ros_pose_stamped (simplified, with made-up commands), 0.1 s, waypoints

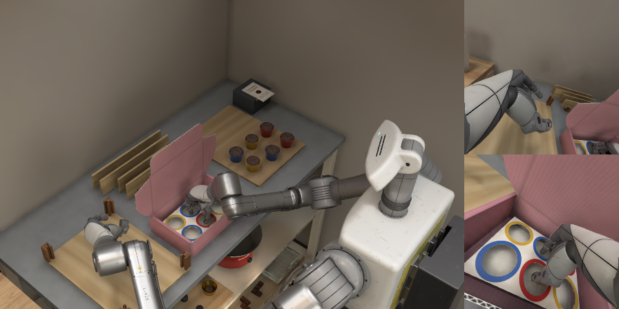R 664 7 23, 0 0 -100, 100 -2 0, 30, tips 13 18 134, 16 81 136, 7 47 78, -11 43 71. L 714 308 210, 22 -80 -56, -97 -26 -1, 34, tips 13 -16 134, 16 -85 136, 6 -47 80, -11 -44 72. Base. Camera -221 997 1501, 45 -59 -67, -78 -63 4
right_pose: {position: {x: 0.6642, y: 0.0071, z: 0.0232}, orientation: {x: 0.715, y: 0.699, z: 0.001, w: 0.001}}
right_gripper: {position: 0.0296}
right_thumb: {thumb_x: 0.0133, thumb_y: 0.0185, thumb_z: 0.1344}
right_index: {index_x: 0.0158, index_y: 0.0813, index_z: 0.1357}
right_middle: {middle_x: 0.0071, middle_y: 0.0472, middle_z: 0.0778}
right_ring: {ring_x: -0.0107, ring_y: 0.0432, ring_z: 0.0707}
left_pose: {position: {x: 0.7137, y: 0.3078, z: 0.2101}, orientation: {x: 0.700, y: -0.538, z: 0.374, w: 0.283}}
left_gripper: {position: 0.0339}
left_thumb: {thumb_x: 0.0130, thumb_y: -0.0163, thumb_z: 0.1338}
left_index: {index_x: 0.0164, index_y: -0.0855, index_z: 0.1356}
left_middle: {middle_x: 0.0065, middle_y: -0.0473, middle_z: 0.0802}
left_ring: {ring_x: -0.0109, ring_y: -0.0435, ring_z: 0.0718}
base: {forward: 0.0000, left: 0.0000, turn_left: 0.000}

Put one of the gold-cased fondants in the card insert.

right_pose: {position: {x: 0.6640, y: 0.0068, z: 0.0233}, orientation: {x: 0.715, y: 0.699, z: 0.001, w: 0.001}}
right_gripper: {position: 0.0382}
right_thumb: {thumb_x: 0.0123, thumb_y: 0.0128, thumb_z: 0.1344}
right_index: {index_x: 0.0162, index_y: 0.0876, index_z: 0.1356}
right_middle: {middle_x: 0.0070, middle_y: 0.0474, middle_z: 0.0798}
right_ring: {ring_x: -0.0107, ring_y: 0.0432, ring_z: 0.0711}
left_pose: {position: {x: 0.7136, y: 0.3079, z: 0.2101}, orientation: {x: 0.699, y: -0.540, z: 0.373, w: 0.284}}
left_gripper: {position: 0.0343}
left_thumb: {thumb_x: 0.0127, thumb_y: -0.0164, thumb_z: 0.1338}
left_index: {index_x: 0.0163, index_y: -0.0856, index_z: 0.1356}
left_middle: {middle_x: 0.0064, middle_y: -0.0473, middle_z: 0.0795}
left_ring: {ring_x: -0.0109, ring_y: -0.0428, ring_z: 0.0713}
base: {forward: -0.0005, left: 0.0002, turn_left: 0.001}
